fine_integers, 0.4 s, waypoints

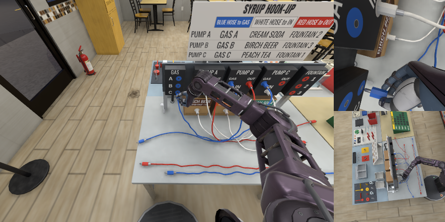R 607 -152 205, 59 64 -49, -20 -47 -86, 10, tips 12 26 104, 20 49 106, 5 48 105, -9 36 47, -18 35 43. Base. Head -9 49. Camera 129 -15 664, 65 -10 -75, -15 -99 0
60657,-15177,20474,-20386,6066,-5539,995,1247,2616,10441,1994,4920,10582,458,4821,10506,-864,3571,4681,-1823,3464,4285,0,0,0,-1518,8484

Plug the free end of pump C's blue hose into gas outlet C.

61747,-15428,20491,-20382,6209,-5522,0,1529,4481,9749,1786,3814,10177,437,4019,10115,-895,3506,4727,-1787,3464,4289,3,17,-1,-1522,8471
